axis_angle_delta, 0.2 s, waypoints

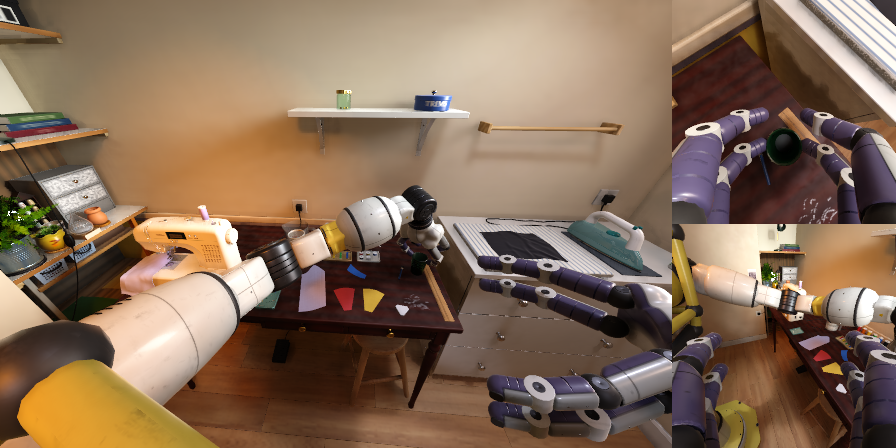R 462 -114 1125, 5 95 -32, 100 -4 4, 202, tips 29 -117 235, 29 116 235, -29 116 235, -29 -116 235. L 1004 -8 845, 47 -17 -87, -35 -94 0, 51, tips 29 38 234, 29 -38 235, -29 -42 235, -29 42 236. Camera 154 35 1446, 79 34 -52, 39 -92 0

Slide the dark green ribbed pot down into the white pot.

right position: 0.0 0.0 0.0
left position: -0.2 0.7 3.0; rotation: 0.00 0.00 1.00 1.5; gripper: 5.2; thumb: 0.0 0.0 0.0; index: 0.0 0.0 0.0; middle: 0.0 0.8 -0.2; ring: 0.0 -1.0 -0.2
